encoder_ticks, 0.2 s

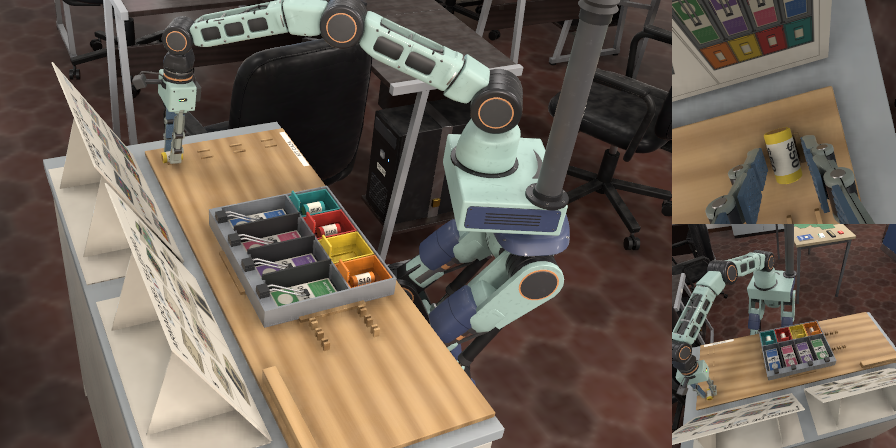R joints 11 64 6 44 -2 67 -31, 730 -94 42, 10 4 -99, 40 -92 0, 37. Torso joints 289. Base. Camera 453 1570 1103, -6 -80 -60, -100 2 7
2176,2771,2117,2552,2021,2811,1691,37,289,0,0,2048

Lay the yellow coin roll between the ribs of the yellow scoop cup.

2176,2771,2117,2551,2021,2812,1691,15,289,0,0,2048
